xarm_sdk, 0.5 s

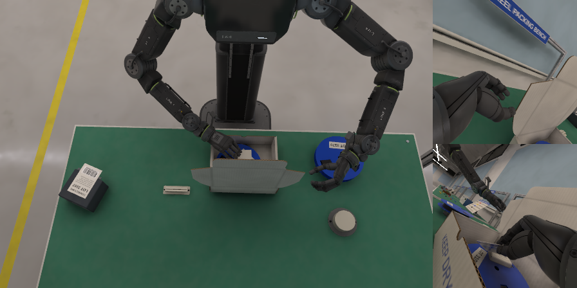R 423 -6 84, 30 65 -70, 48 53 70, 0, tips 12 31 105, 19 42 105, 3 45 105, -11 46 103, -23 40 92. L 550 231 197, 9 -94 -34, -98 -3 -18, 24, tips 13 -21 104, 18 -58 105, 3 -58 105, -10 -58 102, -23 -60 92. Base. Camera 891 -56 1194, -41 -3 -91, -4 100 -1
right.set_servo_cartesian([422.5, -6.5, 83.5, 134.8, -8.8, 146.9])
right.set_gripper_position(0)
right.move_thumb(12.2, 31.4, 104.8)
right.move_index(18.8, 41.8, 105.4)
right.move_middle(3.1, 45.0, 104.9)
right.move_ring(-10.9, 45.9, 102.8)
right.move_little(-23.1, 39.9, 91.9)
left.set_servo_cartesian([550.5, 231.5, 196.8, -152.4, -67.4, -113.7])
left.set_gripper_position(250)
left.move_thumb(12.6, -21.3, 104.3)
left.move_index(17.9, -57.7, 105.5)
left.move_middle(3.4, -57.6, 104.9)
left.move_ring(-10.2, -58.4, 102.3)
left.move_little(-22.8, -59.6, 91.7)
base.move(0.0, 0.0, 0.0)

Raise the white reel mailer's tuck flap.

right.set_servo_cartesian([419.1, -13.9, 88.0, 134.9, -8.7, 146.8])
right.set_gripper_position(223)
right.move_thumb(12.2, 19.9, 104.6)
right.move_index(19.1, 57.9, 105.7)
right.move_middle(3.1, 58.2, 105.0)
right.move_ring(-9.9, 55.3, 101.8)
right.move_little(-23.1, 56.4, 91.9)
left.set_servo_cartesian([550.3, 231.4, 196.9, -152.4, -67.4, -113.8])
left.move_thumb(12.7, -21.0, 104.4)
left.move_index(17.9, -57.2, 104.9)
left.move_middle(3.4, -58.6, 105.2)
left.move_ring(-10.2, -58.6, 102.4)
left.move_little(-22.8, -59.5, 91.7)
